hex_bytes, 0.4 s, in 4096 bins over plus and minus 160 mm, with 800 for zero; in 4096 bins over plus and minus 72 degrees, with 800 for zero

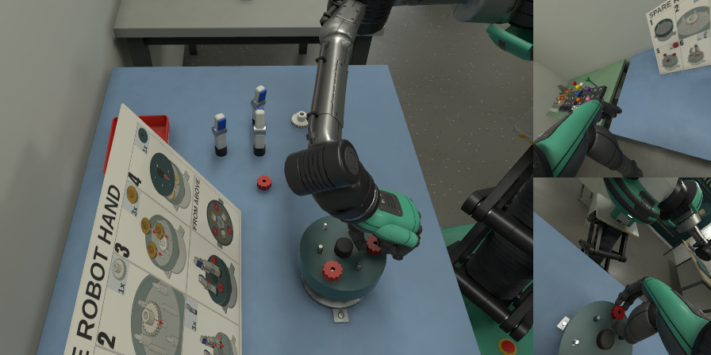R 168 575 342, 0 100 0, 99 0 11, 22, tips 15 28 124, 24 65 126, 5 65 126, -10 43 56, -22 41 51. L 341 445 75, 0 100 0, 75 0 66, 96, tips 15 12 123, 21 -106 124, 4 -106 125, -12 -107 122, -28 -104 102. Base. Camera 686, 2 78 62, 100 -2 0

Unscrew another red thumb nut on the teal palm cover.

8078007D6805807D85A7D7FF7D88007F684A7F580684C7F78037E184F8077E4850800800800800800800000800800800800800800800800800800800800800800800800800800
